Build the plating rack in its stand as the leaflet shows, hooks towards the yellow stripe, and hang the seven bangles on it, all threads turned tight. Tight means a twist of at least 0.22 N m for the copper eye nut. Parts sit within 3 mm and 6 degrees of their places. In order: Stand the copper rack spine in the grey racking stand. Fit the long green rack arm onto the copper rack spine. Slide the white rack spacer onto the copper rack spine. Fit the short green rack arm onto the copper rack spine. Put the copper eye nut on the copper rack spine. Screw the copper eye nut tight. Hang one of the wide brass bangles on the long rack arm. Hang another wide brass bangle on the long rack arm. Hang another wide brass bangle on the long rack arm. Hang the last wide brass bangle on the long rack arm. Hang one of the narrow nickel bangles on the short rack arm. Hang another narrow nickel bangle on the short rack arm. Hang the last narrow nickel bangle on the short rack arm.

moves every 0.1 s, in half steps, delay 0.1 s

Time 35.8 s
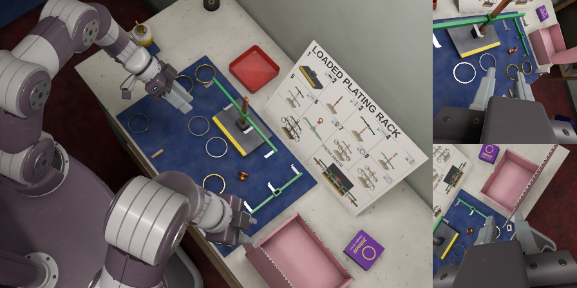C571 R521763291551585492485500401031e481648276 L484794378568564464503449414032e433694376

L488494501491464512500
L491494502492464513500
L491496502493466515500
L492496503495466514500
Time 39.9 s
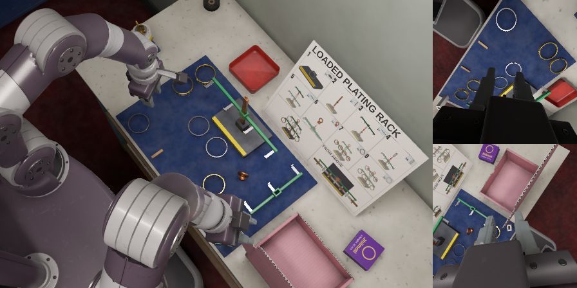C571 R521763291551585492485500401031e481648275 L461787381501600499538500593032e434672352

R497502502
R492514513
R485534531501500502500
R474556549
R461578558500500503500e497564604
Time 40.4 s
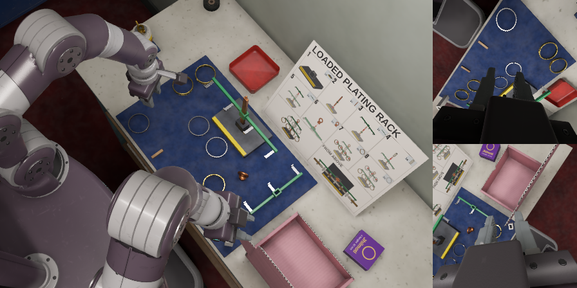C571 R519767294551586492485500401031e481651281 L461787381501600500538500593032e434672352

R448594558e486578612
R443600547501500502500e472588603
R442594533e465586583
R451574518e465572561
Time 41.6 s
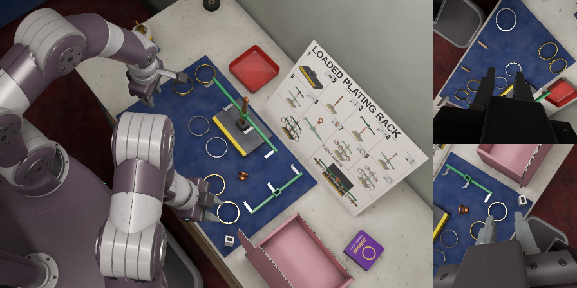C571 R504799308551586492484500401031e474680313 L461787381501600499538500593032e434672352

R534562458500500497500
R536566454
R534562455
R524548465
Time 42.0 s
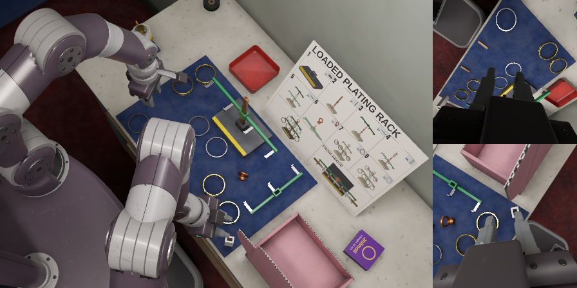C571 R510812300551585491484499401031e483694315 L461787381501600499538500593032e434672352

R513530478
R504512489
R500502497
hold
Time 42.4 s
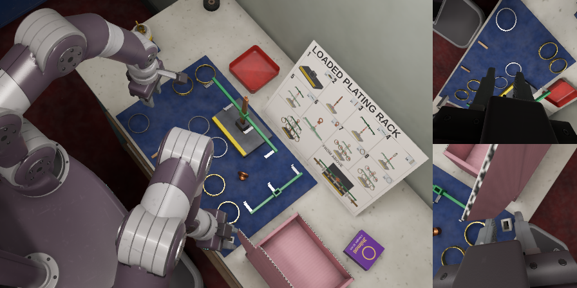C571 R514820295551586492485500401031e488703314 L461787381501600499538500593032e434672352

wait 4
R500500497
hold
hold
hold
R499512498498500501495
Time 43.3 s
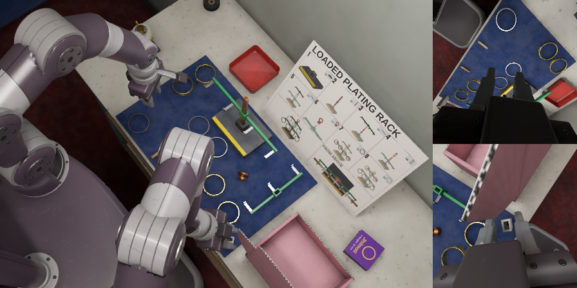C571 R514820295551586492485500401031e489703314 L461787381501600499538500593032e434672352

R497528500
R497546500
R497552500500498500500
R499542498
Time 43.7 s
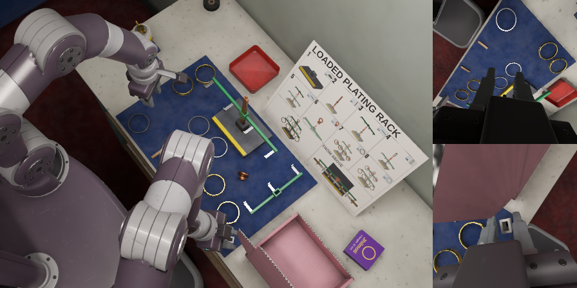C571 R514827295551586491485499401026e489709315 L461787381501600499538500593032e434672352

R499524498
R499510498
hold
hold
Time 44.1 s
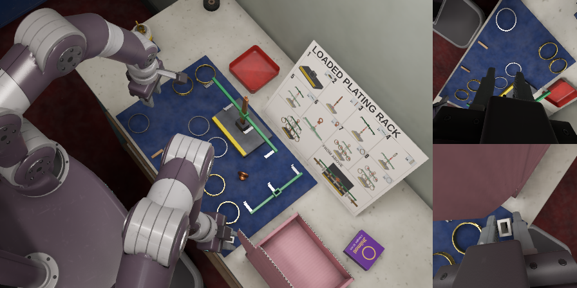C571 R514832295551586491485499401026e489715316 L461787381501600499538500593032e434672352

R499498498500500500474
hold
hold
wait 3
R499472498
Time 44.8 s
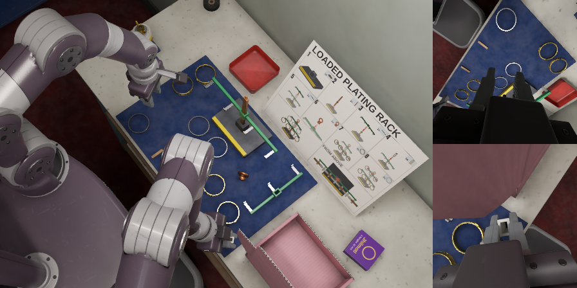C571 R514832296551586491485499401016e489715316 L461787381501600499538500593032e434672352

R491442502
R473422515500496500500
R456416528500490500500
R442414536500488500500
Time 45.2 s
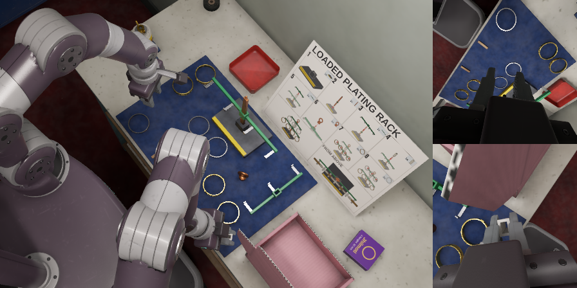C571 R511822297551586492487499401016e485705316 L461787381501600499538500593032e434672352

R437416539500486500500
R438418543500486500500
R440420544498484501500
R452428550498474501500
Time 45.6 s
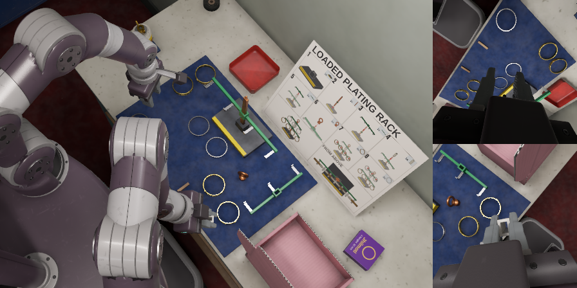C571 R499804306552586498497500400016e469685314 L460787381501600499538500593032e435672352

R468440554500466500500
R485454551500464500500
R500466547500462500500
R509478543502462499500
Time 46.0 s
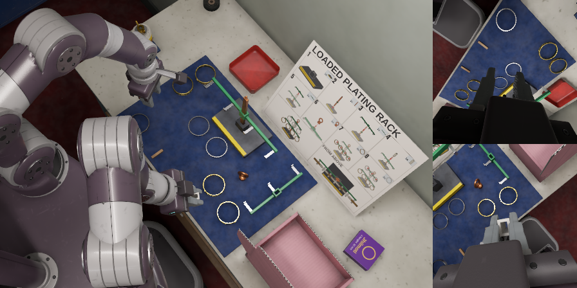C571 R492791317551586509519499402016e463672308 L460787381501600499538500593032e435672352

R512482541502462499500
R514484539502462499500
R514486539502462499500
R513488538500462500500
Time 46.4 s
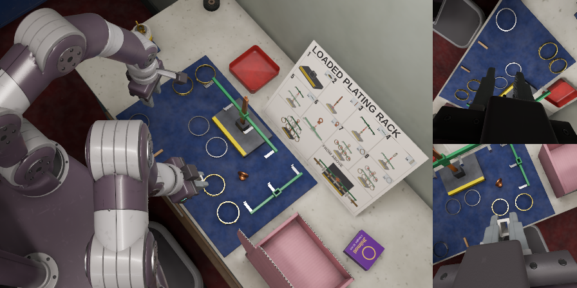C571 R494787327546586523546499411016e467669305 L461787381501600499538500593032e434672352

R515486537500462500500
R516486538502462499500
R515486537502462499500
R513486535500462500500
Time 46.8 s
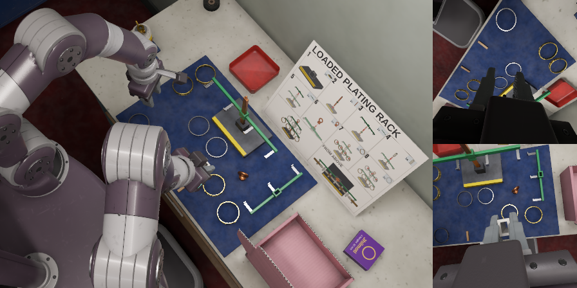C571 R497785335538586535569499428016e474667303 L461787381501600499538500593032e434672352

R513486535500462500500
R513486535502462499500
R515486537503462500500
R513486538501464502500
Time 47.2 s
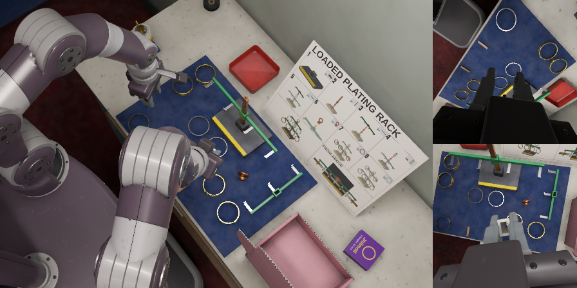C571 R500783344526586544587499450016e480666300 L461787381501600499538500593032e434672352

R512486536500464500500
R512488533500462500500
R512488533502462499500
R512488533502462499500
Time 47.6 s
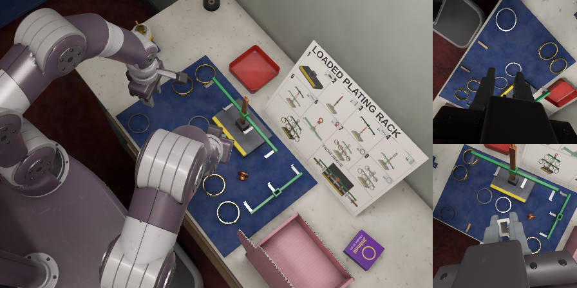C571 R503780352512586550597500476016e487666299 L461787381501600499538500593032e434672352

R513486535502462499500
R512486533500462500500
R512486533500460500500
R512488533502460499500
